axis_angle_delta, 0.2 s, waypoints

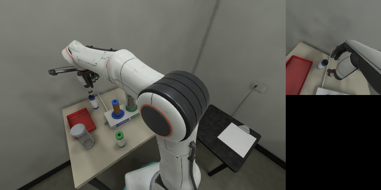R 617 304 188, 0 0 -100, 98 18 0, 54, tips 21 29 177, 34 104 178, 9 105 178, -14 58 92, -30 56 83. Camera 22 135 609, 72 -21 -67, -28 -96 0

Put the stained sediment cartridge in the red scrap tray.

position: -3.3 -3.7 1.5; rotation: -0.12 0.38 0.92 0.4; gripper: 5.5; thumb: 0.0 0.0 0.0; index: 0.0 0.0 0.0; middle: 0.0 0.0 0.0; ring: 0.0 0.0 0.2; little: 0.0 0.0 0.1
